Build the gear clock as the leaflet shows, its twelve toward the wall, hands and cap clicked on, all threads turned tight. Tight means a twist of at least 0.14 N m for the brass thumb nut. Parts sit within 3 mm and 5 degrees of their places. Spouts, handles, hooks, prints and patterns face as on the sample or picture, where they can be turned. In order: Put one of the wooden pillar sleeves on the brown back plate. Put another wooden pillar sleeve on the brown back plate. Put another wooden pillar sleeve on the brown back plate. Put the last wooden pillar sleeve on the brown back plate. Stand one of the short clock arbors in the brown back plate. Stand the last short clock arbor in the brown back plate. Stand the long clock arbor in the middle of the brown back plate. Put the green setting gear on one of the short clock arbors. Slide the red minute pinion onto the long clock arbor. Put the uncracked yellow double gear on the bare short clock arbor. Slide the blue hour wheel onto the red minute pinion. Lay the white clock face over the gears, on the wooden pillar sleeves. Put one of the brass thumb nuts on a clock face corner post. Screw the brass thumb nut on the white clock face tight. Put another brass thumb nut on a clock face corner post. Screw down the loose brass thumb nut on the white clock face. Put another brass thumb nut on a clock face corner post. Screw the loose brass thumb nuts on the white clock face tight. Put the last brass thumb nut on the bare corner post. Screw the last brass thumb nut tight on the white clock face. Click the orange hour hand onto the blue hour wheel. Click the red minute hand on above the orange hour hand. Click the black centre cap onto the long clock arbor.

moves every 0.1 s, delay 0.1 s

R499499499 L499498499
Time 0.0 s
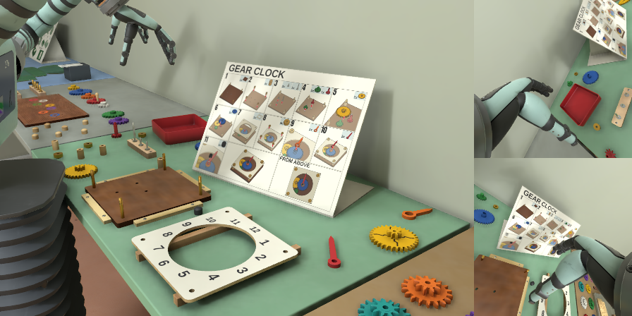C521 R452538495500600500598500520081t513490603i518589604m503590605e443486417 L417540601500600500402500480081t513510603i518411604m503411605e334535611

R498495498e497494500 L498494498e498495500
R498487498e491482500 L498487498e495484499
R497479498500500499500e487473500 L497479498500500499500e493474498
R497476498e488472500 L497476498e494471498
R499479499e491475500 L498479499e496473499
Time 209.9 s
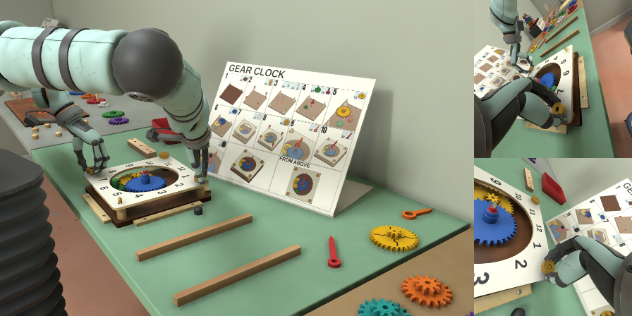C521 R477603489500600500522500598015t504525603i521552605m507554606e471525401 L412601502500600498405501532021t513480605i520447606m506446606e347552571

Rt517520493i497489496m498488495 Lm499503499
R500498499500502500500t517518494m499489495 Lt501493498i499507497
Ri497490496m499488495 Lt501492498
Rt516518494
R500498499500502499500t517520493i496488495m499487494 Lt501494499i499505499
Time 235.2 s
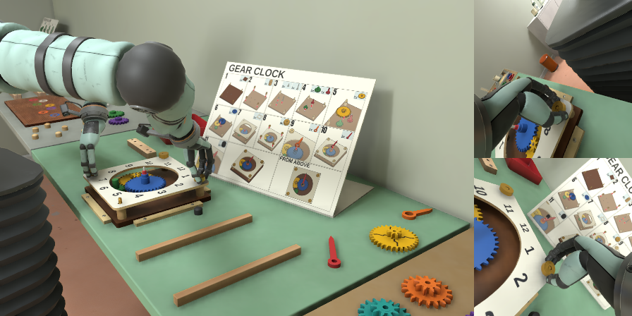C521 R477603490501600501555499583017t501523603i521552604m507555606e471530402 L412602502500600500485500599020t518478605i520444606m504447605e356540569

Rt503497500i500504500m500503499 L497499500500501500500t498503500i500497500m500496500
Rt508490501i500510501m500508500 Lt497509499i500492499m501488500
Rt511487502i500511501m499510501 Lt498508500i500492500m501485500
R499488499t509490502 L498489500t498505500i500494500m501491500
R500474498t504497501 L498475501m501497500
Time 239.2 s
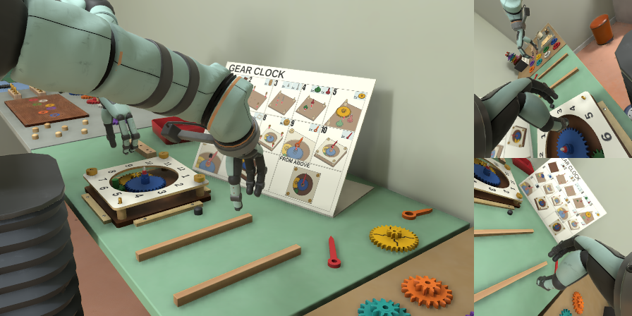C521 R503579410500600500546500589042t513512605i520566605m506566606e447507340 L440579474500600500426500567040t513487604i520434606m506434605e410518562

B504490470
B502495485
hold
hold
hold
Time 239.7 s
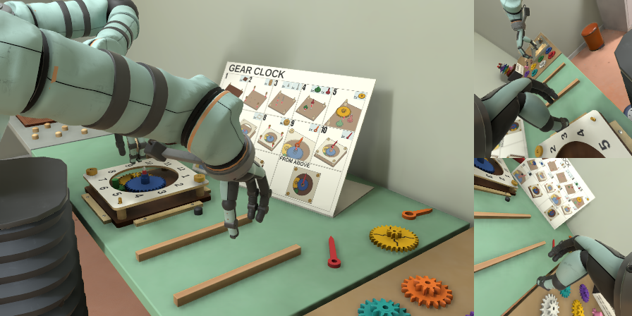C521 R502579394501600500555500584042t513512605i520566605m506566606e440507329 L445579464500600500433500574040t513487604i520434606m506434605e424518554

hold
hold
hold
hold
hold
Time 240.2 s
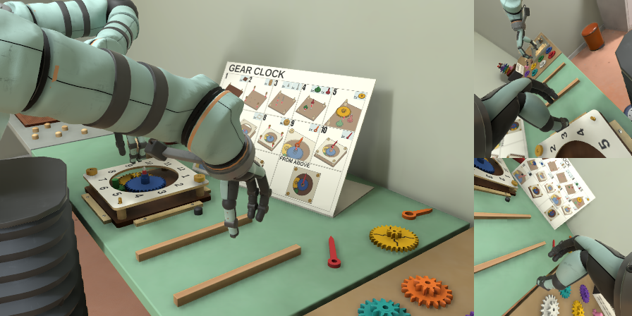C521 R502579394500600500555500584042t513512605i520566605m506566606e440507330 L445579464500600500433500574040t513487604i520434606m506434605e424518554

L501500515500495500500i500501500
L505502530500490500500
L507503541500486500500
L509504549500484500500
L509504552500483500500
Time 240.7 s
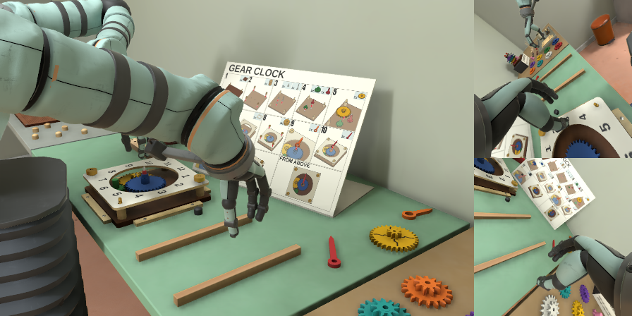C521 R502579394500600500555500584042t513512605i520566605m506566606e440507330 L448580478500600500421500562040t513487604i520435606m506434605e412519566

L509504551500482500500
L510504550501483500500
L511504551501483500500
L512504551501483500500
L513504550501484499500
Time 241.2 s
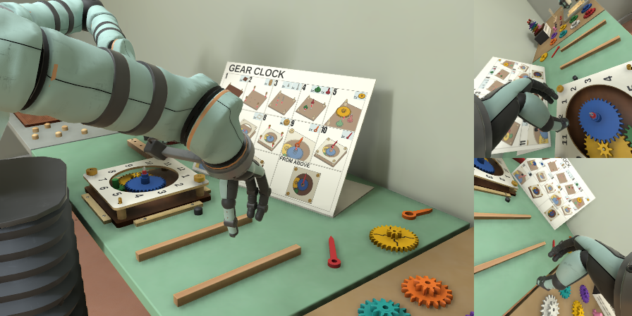C521 R502579394500600500555500584042t513512605i520566605m506566606e440507330 L453583504499600499407500536040t513487604i520435606m506434605e396518575

L514503550500485499500
L515503550499486500500e482493505
L515503550499486500500
L516502549498486499500
L517503548498487499500
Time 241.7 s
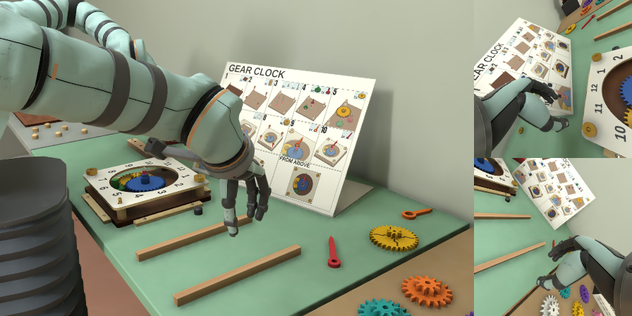C521 R502579394501600500555500584042t513512605i520566605m506566606e440507330 L460586532500600498400500507040t513487604i520435606m506434605e383515579

L517503549498488499500
L518502549498488499500
L518502549498488499500
L518502548498488499500
L519502548499488499500
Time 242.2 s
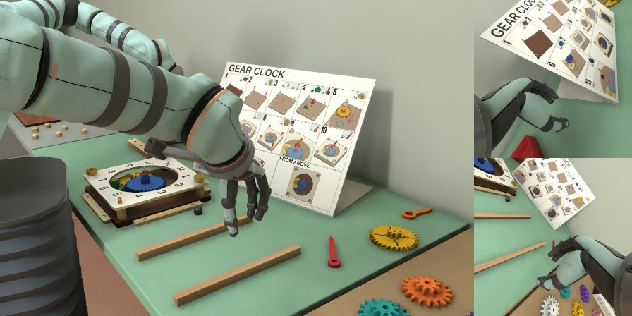C521 R502579394501600500555500584042t513512605i520566605m506566606e440507330 L470588560502600493401501483040t513487604i520435606m506434605e381515580

L520502547499487499500
L521502547498486499500
L521502544497485499500
L522502541497484499500e525509491
L527502537499488499500
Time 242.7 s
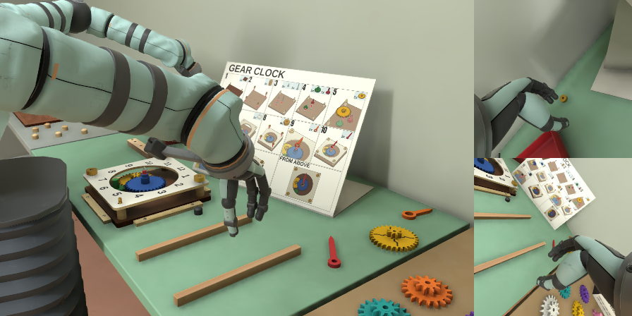C521 R502579394501600500555500584042t513512605i520566605m506566606e440507330 L482590589506599488410500456040t513487604i520435606m506434605e391521577

L532503528500494499500
L531511503500497500500
L528520481
L518528480
L508532488
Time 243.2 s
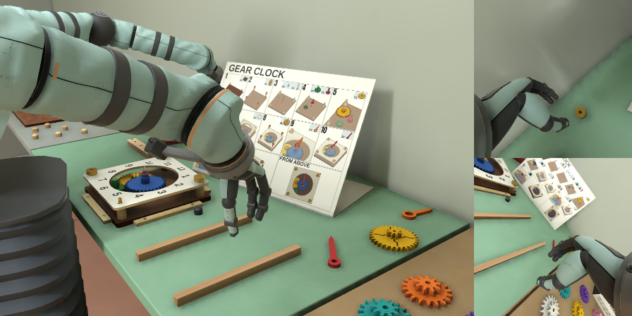C521 R502579394500600500555500584042t513512605i520566605m506566606e440507330 L498598594507599487415499448040t513487604i520435606m506434605e408532568

L502528495
L499521498
L499511499
L499502499
hold
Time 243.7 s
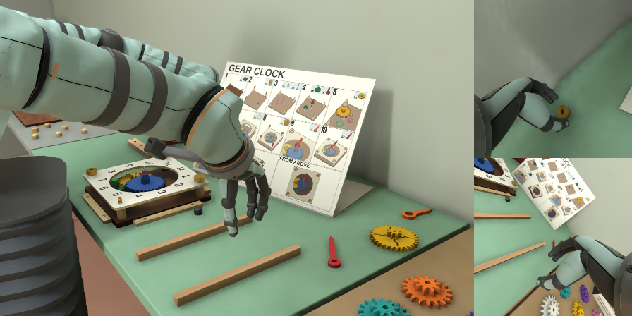C521 R502579394501600500555500584042t513512605i520566605m506566606e440507330 L499610593507599488415500448040t513487604i520435606m506434605e411539565

hold
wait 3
L499497499
hold
hold
hold
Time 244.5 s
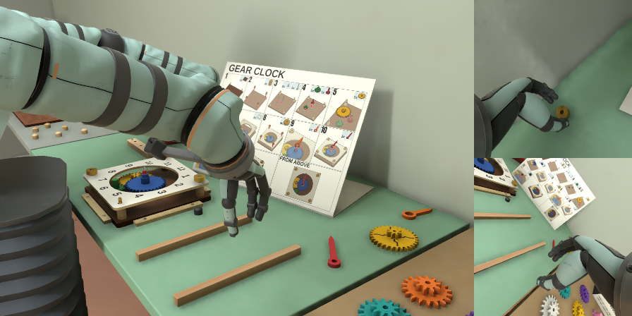C521 R502579394500600500555500584042t513512605i520566605m506566606e440507330 L499609592507599488415500448040t513487604i520435606m506434605e411539565

L498503499t500495500i500506500m500505500
L497507499
L497508499t500495500i500506500m500505500
L498507499t500496500i500506500m500505500
L499504499t500496500i500506500m500505500
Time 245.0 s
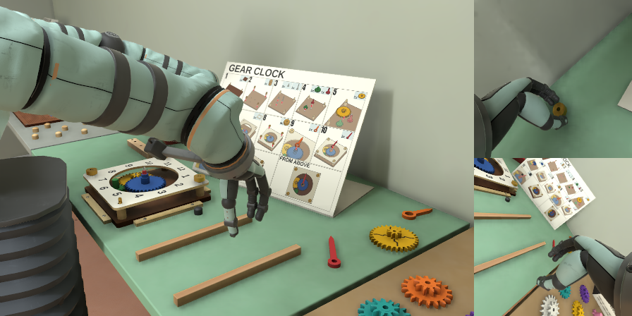C521 R502579394500600500555500584042t513512605i520566605m506566606e440507330 L499613592507599488415500448028t513482604i520442606m506440605e411541563

Lt500496500i500506500m500505500
Lt500496500i500506500m500505500
L498498500t499500500i500501499m500505500
Lt500501500m500505500
Lt500495499i500504499m500500499
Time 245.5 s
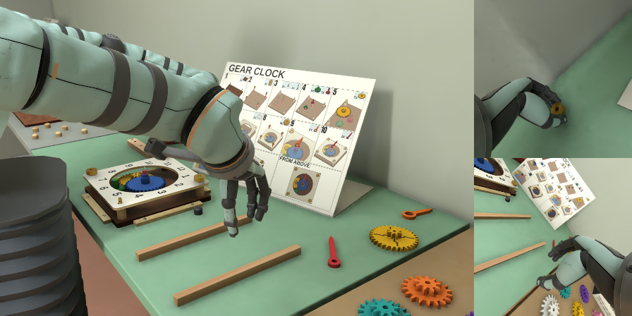C521 R502579394500600500555500584042t513512605i520566605m506566606e440507330 L499614592507599488415500448022t513481605i520447605m506447605e411542563

Lt501489498i499506499m500501499
Lt501491498m500500499
Lm499502500
hold
Lm500503499
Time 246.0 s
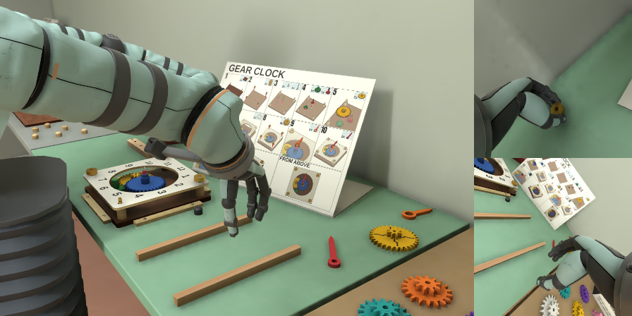C521 R502579394500600500555500584042t513512605i520566605m506566606e440507330 L499614592507599488415500448020t513479604i520448606m505446605e411542563

hold
L498496499
L497485498t501492499m500502499
L493473496e490474515
L481469488502503500500i499506498
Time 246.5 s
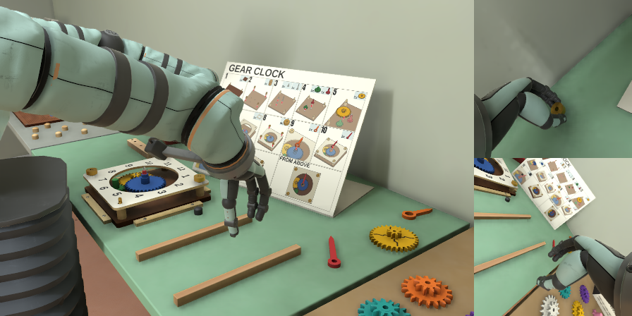C521 R502579394500600500555500584042t513512605i520566605m506566606e440507330 L498608591508599488415500448020t512479605i520448606m506446605e409536567

L467471479502505501500t501491498
L459477473502506502500m500503499
L457483471503507502500
L457485471503508502500
L458486471502508502500
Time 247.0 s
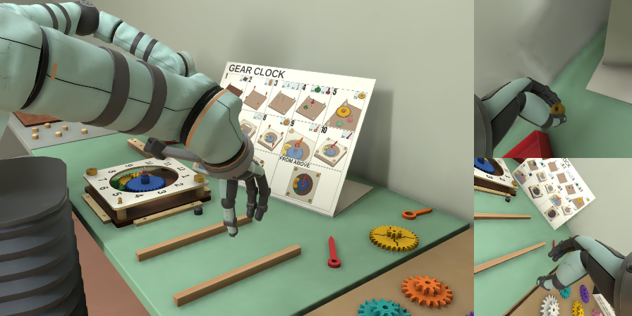C521 R502579394500600500555500584042t513512605i520566605m506566606e440507330 L478597577505600494409502458020t512479605i520448605m506446605e389519578

L458487470502507502500
L459486469502507502500
L462487466503508502500
L465489462503508502500
L469490458502510502500
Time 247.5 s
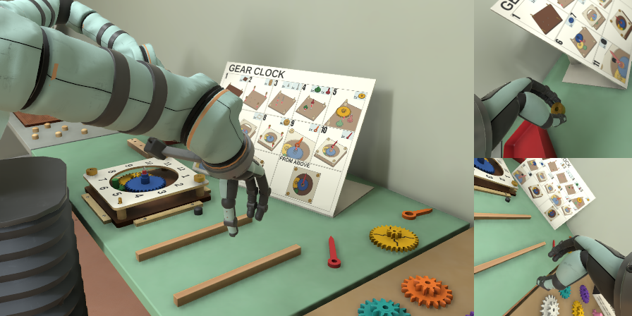C521 R502579394500600500555500584042t513512605i520566605m506566606e440507330 L459591561502600499405501470020t512479605i520448605m506446605e376513581

L474490455501512502500
L480492453501514501500
L484494451500516501500e511499498
L489496449499516501500e520501498
L494496449499515500500e526506496
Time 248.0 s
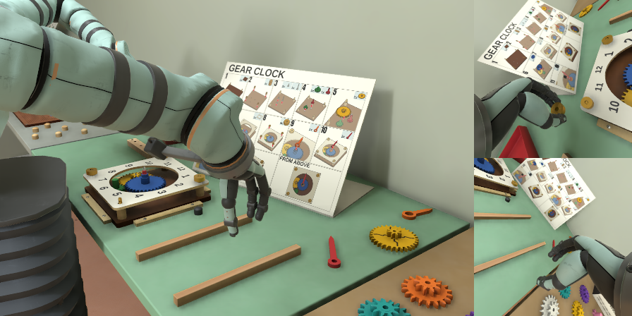C521 R502579394501600500555500584042t513512605i520566605m506566606e440507330 L448586532500600500400500497020t512479605i520448605m506446605e377512580

L497497449500515500500e532510494
L498497450500515500500e536507491
L498498455499513500500
L499497462499511500500
L498498471500508500500
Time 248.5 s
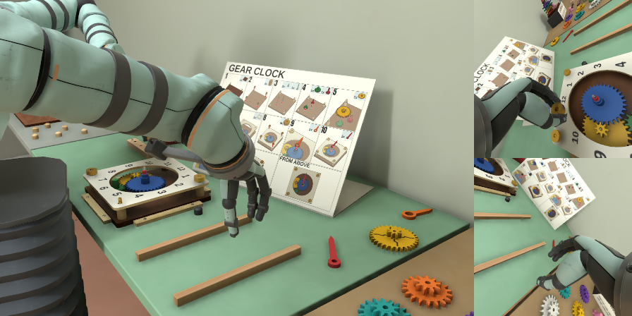C521 R502579394500600500555500584042t513512605i520566605m506566606e440507330 L448586507500600500403500523020t512479605i520448605m506446605e395516576

L498498480500506500500
L499498489t502491498i499507498
L499499497499501500500
hold
hold
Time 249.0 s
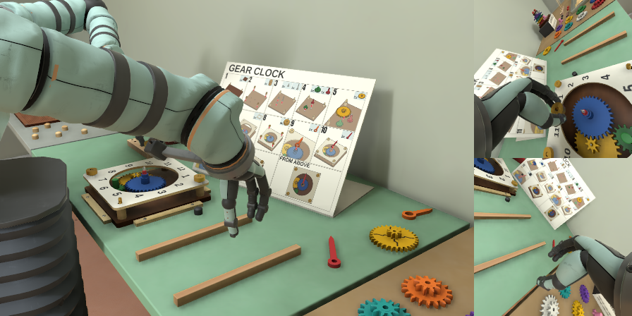C521 R502579394500600500555500584042t513512605i520566605m506566606e440507330 L448586501500600500404500528020t513479605i520448605m506446605e400518574

hold
hold
hold
L499499501
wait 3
B499496506
B498489516
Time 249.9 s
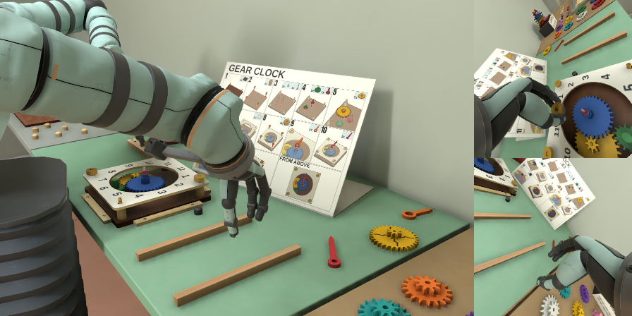C521 R503579395501600500554500584042t513512605i520566605m506566606e441507329 L448586501500600500404500528020t513479605i520448605m506446605e399518573

B497481527
B497473538
B496467548
B495461557
B495456564
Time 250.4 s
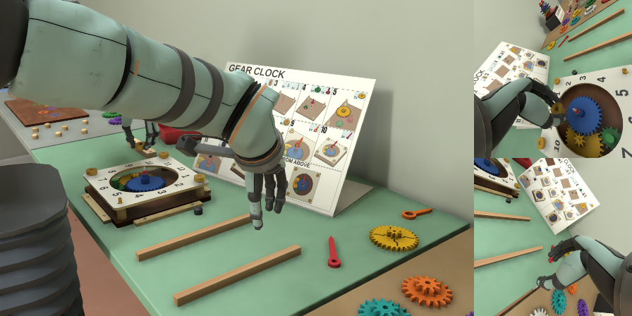C521 R513579401501600500540500592042t513512605i520566605m506566606e462507327 L442586497500600500401500512020t513479605i520448605m506446605e382518560

B495452569
B494449573
B494448575
B495447576
B495448575
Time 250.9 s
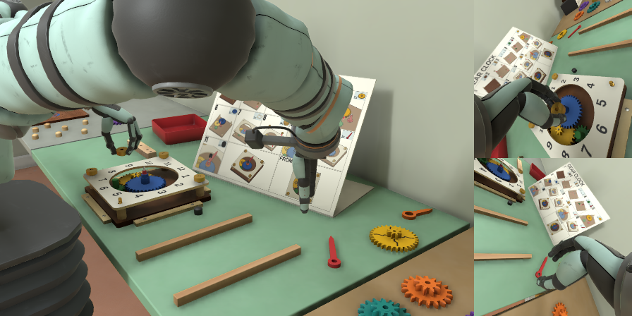C521 R529579415500600500513500599042t513512605i520566605m506566606e501507330 L434586488500600500401500484020t513479605i520448605m506446605e358518532

B495450572
B495453567
B495457561
Lt502491498m500502500 B495463553
B496470545
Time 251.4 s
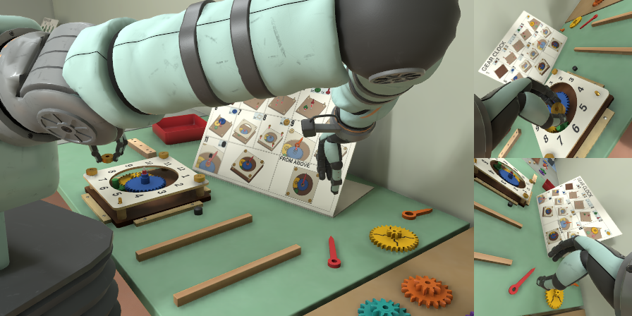C521 R540579431500600500488500599042t513512605i520566605m506566606e533507342 L429586478500600500409500460020t513479605i520448605m506446605e345518502

B497477535
B498484524
B499491512
hold
hold
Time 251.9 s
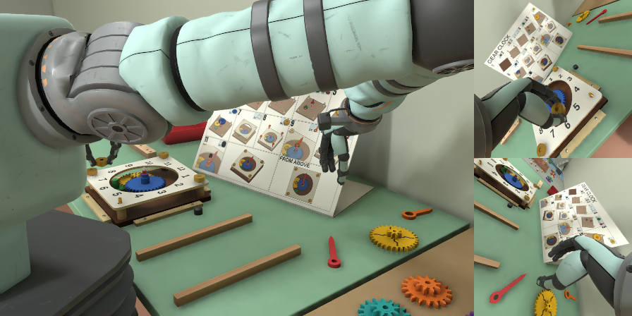C521 R542579437500600500480500598042t513512605i520566605m506566606e543507347 L428586475500600500412500452020t513479605i520448606m506446605e342518492

hold
hold
hold
L499499500493500497500
L500500499487500494500
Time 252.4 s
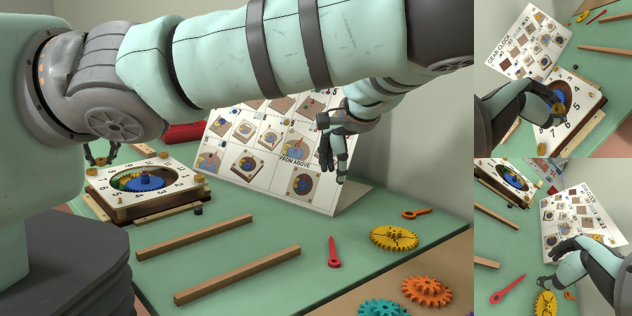C521 R541579437500600500480500598042t513512605i520566605m506566606e543507347 L428586475501600498412500453020t513479605i520448606m506446605e342518492

L505506492491502495500
L513513484497505498500
L518517479500507499500
L520518477500508499500
L515517481500505500500
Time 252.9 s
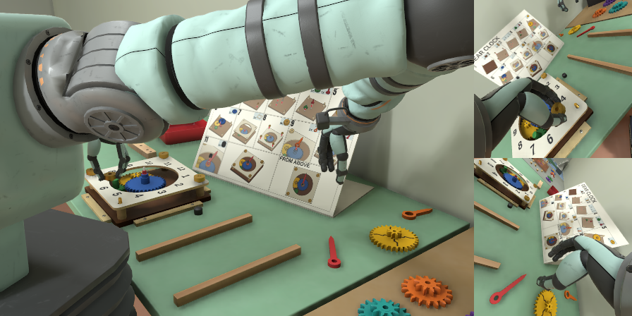C521 R541579437500600500480500598042t513512605i520566605m506566606e543507347 L435593467506599487408500460020t513479605i520448606m506446606e345524493

L509513487
L503506493
L499501498
hold
hold
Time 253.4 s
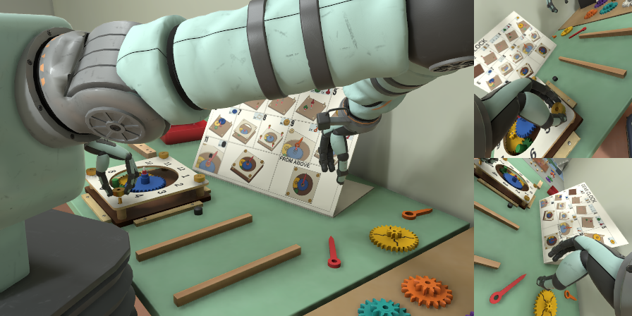C521 R541579437500600500480500598042t513512605i520566605m506566606e543507347 L439598463505599487407500463020t513479605i520448606m506446606e352532494

L500500500502500500500
L500502501504500500500
L499502501
L498501500
L498502499
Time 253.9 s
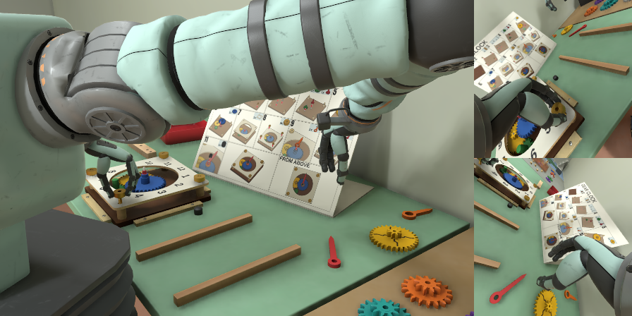C521 R542579437500600500480500598042t513512605i520566605m506566606e543507347 L439599463505599490407501463020t513479605i520448606m506446606e353534494

L499503499
L499504499
L499504499
hold
hold
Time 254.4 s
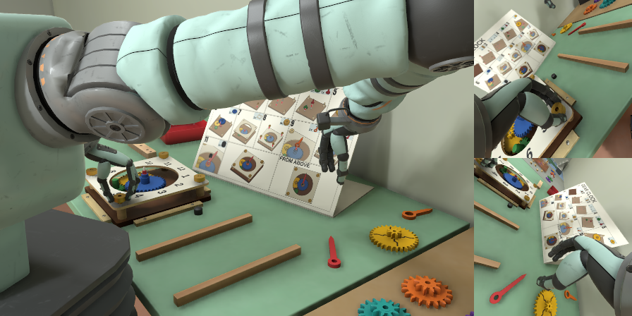C521 R542579437500600500480500598042t513512605i520566605m506566606e543507347 L439602463505599490407501463021t513480605i520448606m506446605e353536494

hold
L499499500t500496499i499504499m500501499
L499500500t500499500i500501500m500501500
Lt500501500i500499500m500499500
Lt500501500i500498500m500498500
Lt500502500i500497500m500497500
Lt500503500i500497500m500496500
Lt500507500i500489500m500491500
L500499499501500500500t500511500i500485500m500487500
L505499497506501502500t500510500i500486500m500487500
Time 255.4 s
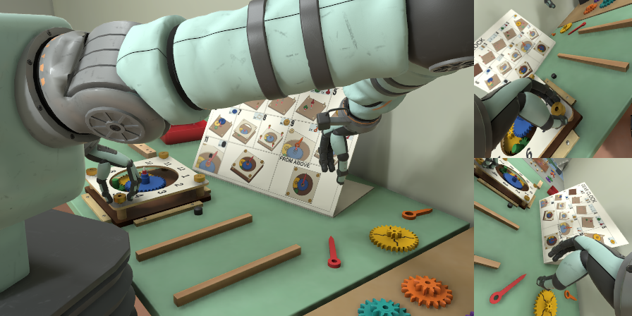C521 R542579437500600500480500598042t513512605i520566605m506566606e543507347 L439602463505599490407501463030t513484605i521442606m506441605e353536494

L509500497509501504500t500506500e527499503
L507500503507500503500e519496502
L504499509e505496501
L503498513e499495501
L505498516t499497500
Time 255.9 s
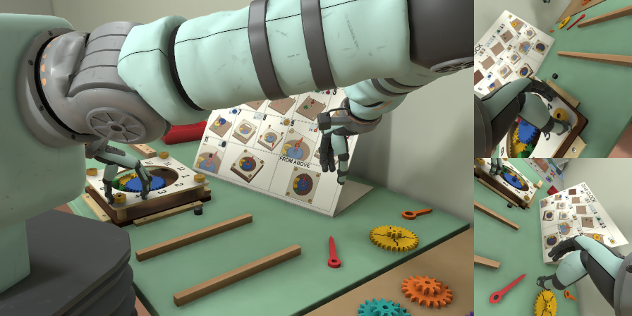C521 R542579437500600500480500598042t513512605i520566605m506566606e543507347 L442602466500600500407500463055t514496605i521429606m506428605e360535495

L510499512500500500500t498495500
L516499505
L516498496t501493500
L513498488
L505498482t504496500
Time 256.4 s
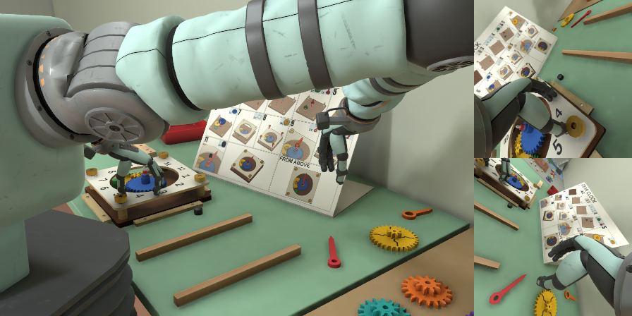C521 R541579437500600500480500598042t513512605i520566605m506566606e543507347 L448602470500600500407500464053t509493604i521429606m506428605e364534495

L495498481t505499500
L487499486t505502500
L482499492t503506500
L481500502t500509500
L484500511t497509500
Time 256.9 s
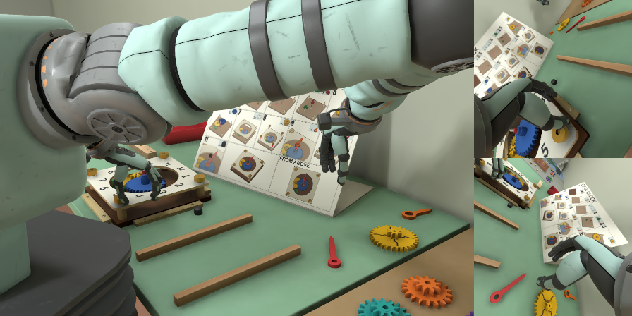C521 R542579437500600500480500598042t513512605i520566605m506566606e543507347 L446602462500600500407500463046t517487604i521429606m506428605e363537495

L491499516t495508500
L500499518t492503500
L509499514t493500500e506492501
L515498508t495496500
L516498498t498495500
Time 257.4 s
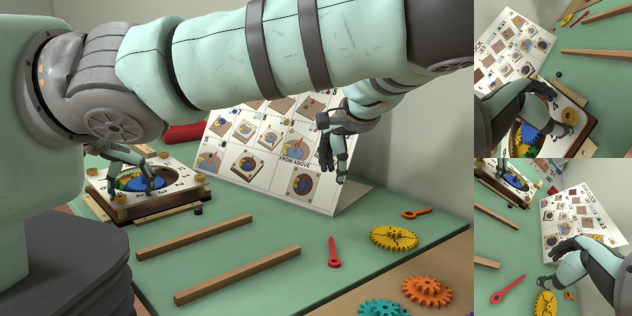C521 R541579437500600500480500598042t513512605i520566605m506566606e543507347 L444602469500600500407500463058t512499604i521429606m506428605e361534495

L513499489t500494500
L506498483t503494501
L498498480t507496501
L489499484t509501501
L482499490t507505501
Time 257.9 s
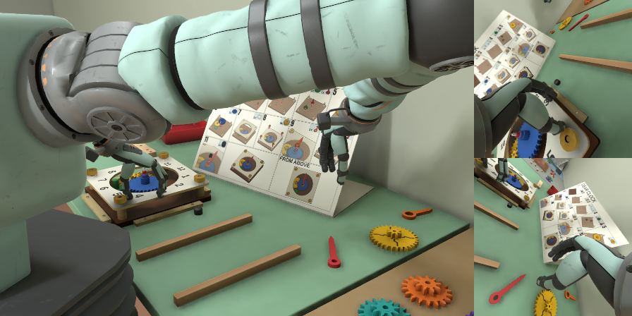C521 R542579437500600500480500598042t513512605i520566605m506566606e543507347 L450602465500600500407500464046t508487604i521429606m506428605e368535495

L480500499t504510501
L482500509t499512500
L489500515t497509500
L498500518t493506499
L507499515t492500500
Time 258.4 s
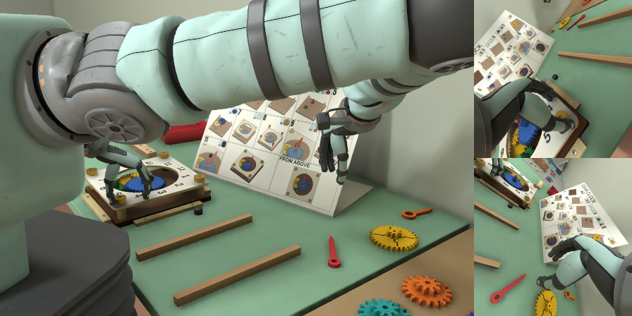C521 R541579437500600500480500598042t513512605i520566605m506566606e543507347 L443602466500600500407500463058t518498604i521429606m506428605e360535495

L514498510t493497500
L516498500t496494500e517497501
L514498490t499493500
L508498485t502493500
L500499481t506495501
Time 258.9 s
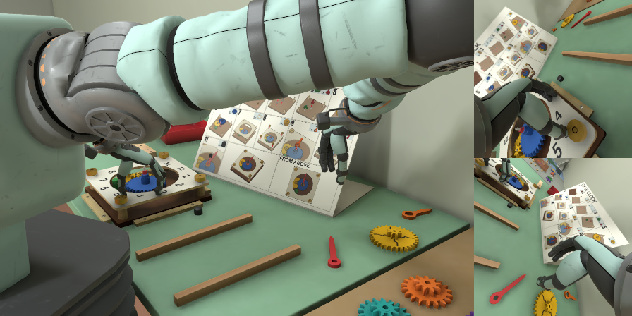C521 R542579437500600500480500598042t513512605i520566605m506566606e543507347 L450602468500600500407500464053t505494603i521429606m506428605e367534495

L490499482t509499501
L483499487t509503501
L480500496t508510501
L479501504t506516501
L480501504t502524502
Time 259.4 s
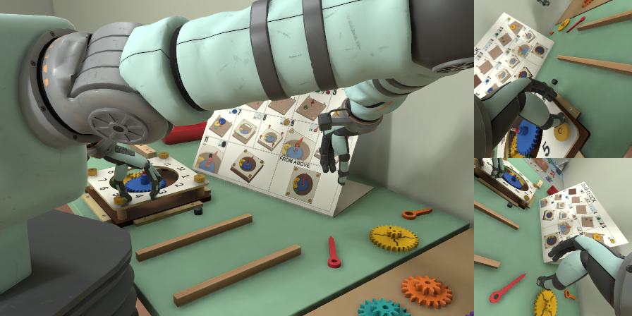C521 R542579437500600500480500598042t513512605i520566605m506566606e543507347 L446602463500600500407501464032t517473602i521429606m506428605e363535495

L481501502t497532502
L481500498t493539502
L482500495t490546502
L485501497t486549499
Lt488524497
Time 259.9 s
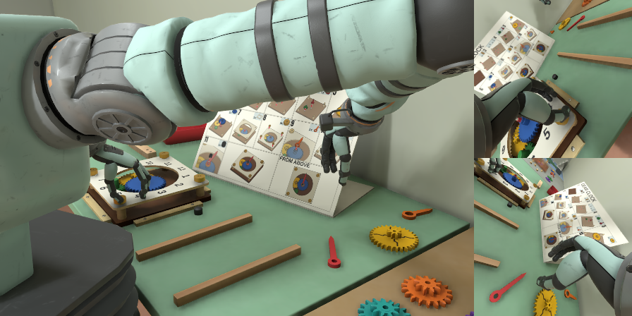C521 R542579437500600501480500598042t513512605i520566605m506566606e543507347 L439602463500600500407500463058t519499605i521429606m506428605e357536494

Lt496493501
Lt499483503
Lt501484502
Lt501491501
hold
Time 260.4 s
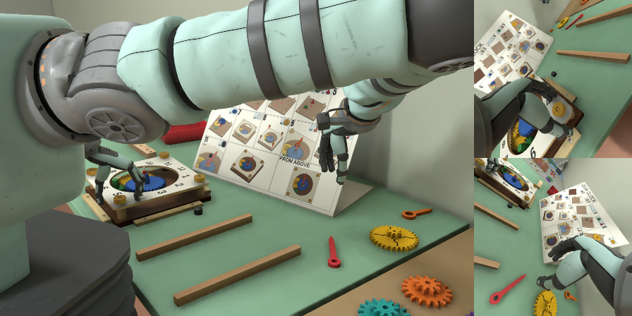C521 R542579437500600500480500598042t513512605i520566605m506566606e543507347 L439602463500600500407500463057t512498604i521429606m506428605e357536494

L498499499
R498498500 L499499499t500499500
hold
hold
hold
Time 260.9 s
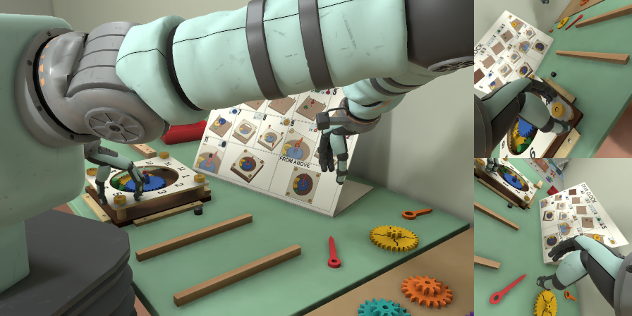C521 R541579437500600500480500598042t513512605i520566605m506566606e543507347 L439602463500600500407500463053t513493605i521429606m506428605e358536494

L508498490
L517498483e528506500
L524499488e531503499
L526499498
L519498512
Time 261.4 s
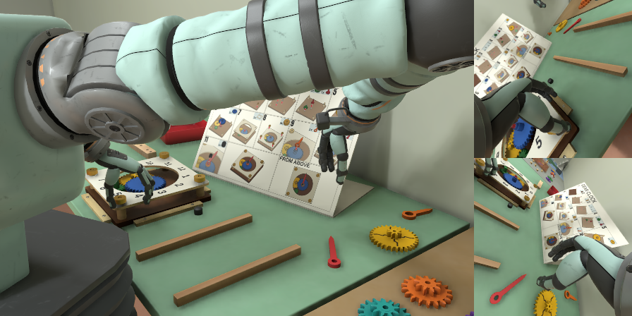C521 R542579437500600500480500598042t513512605i520566605m506566606e543507347 L448602459500600500407500463052t513493605i521429606m506428605e370537494

L509498519
L498498512
L491499500
L486499494
L483499493
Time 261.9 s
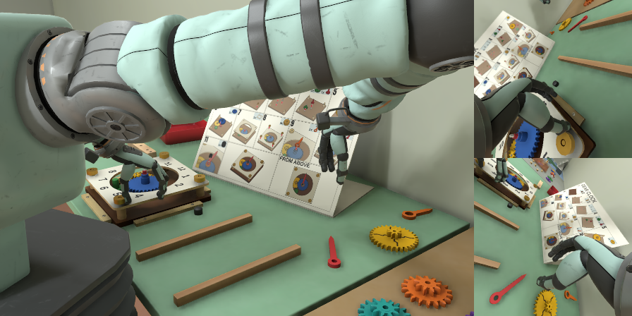C521 R541579437500600500480500598042t513512605i520566605m506566606e543507347 L450602464500600500407500463050t513491605i521429606m506428605e368536495

L481499498t500508500
L482499506t498511500
L488499513t495512500
L492500518t490517500
L493500519t488520500
